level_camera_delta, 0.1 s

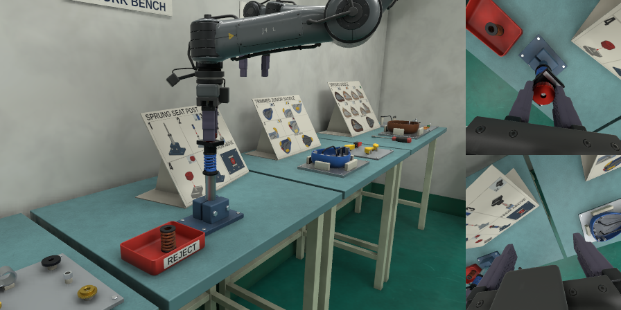R 79 -1 1293, 0 100 0, 79 0 62, 94. L -55 146 833, 0 100 0, 8 0 100, 33. Base. Camera 376, 0 23 97, 100 0 0

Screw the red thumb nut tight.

R500500500 L500500500500526500523
